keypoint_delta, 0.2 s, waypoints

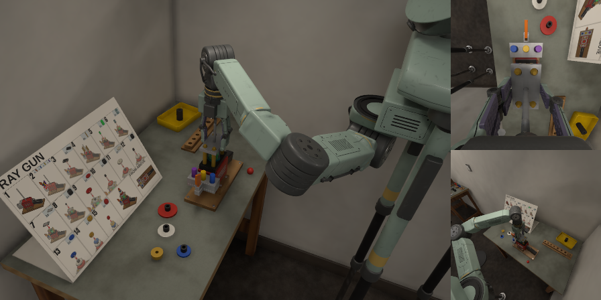R 3 608 846, 0 100 0, -92 0 38, 51. Base. Camera 1571, 4 61 79, 100 -6 0

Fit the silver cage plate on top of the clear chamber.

R500501500494500502506500498 B500500500
